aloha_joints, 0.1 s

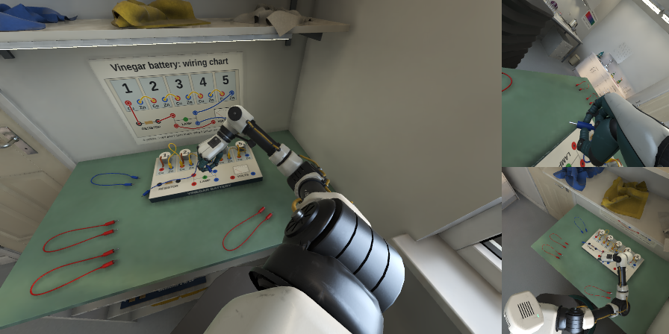R joints 23 50 100 102 -91 -67, 456 -306 1011, 20 26 -94, 5 96 28, 2, tips 17 34 107, 19 56 107, 6 45 62, -10 43 56, -22 42 51. Torso joints 380. Base. Head -50 45. Camera 52 -68 1483, 44 -54 -72, -77 -64 1
[0.405, 0.870, 1.742, 1.781, -1.585, -1.178, 0.02, 0.017, 0.034, 0.107, 0.019, 0.056, 0.107, 0.006, 0.045, 0.062, -0.010, 0.043, 0.056, -0.022, 0.042, 0.051, 0.380, 0.000, 0.000, 0.000, -0.881, 0.785]

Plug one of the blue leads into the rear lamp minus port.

[0.393, 0.774, 1.757, 1.568, -1.493, -1.359, 0.00, 0.017, 0.041, 0.103, 0.021, 0.048, 0.104, 0.006, 0.044, 0.063, -0.010, 0.042, 0.056, -0.021, 0.042, 0.051, 0.380, 0.000, 0.000, 0.000, -0.881, 0.785]
